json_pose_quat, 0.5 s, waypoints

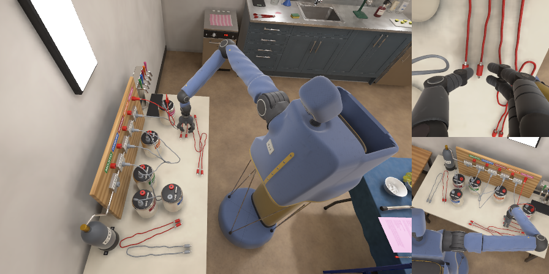R 429 -652 75, 0 0 -100, -97 26 0, 28, tips 0 -26 177, 15 24 178, -15 24 178. Base. Camera 657 349 1460, -21 -53 -82, -95 29 6
{"arm": {"position": [0.429, -0.652, 0.075], "rotation": [0.002, 0.610, -0.792, 0.002], "gripper": 0.028, "thumb": [0.000, -0.026, 0.177], "index": [0.015, 0.024, 0.178], "middle": [-0.015, 0.024, 0.178]}, "base": [0.000, 0.000, 0.000]}

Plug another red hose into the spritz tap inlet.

{"arm": {"position": [0.431, -0.647, 0.051], "rotation": [0.002, 0.586, -0.810, 0.001], "gripper": 0.027, "middle": [-0.015, 0.025, 0.178]}}
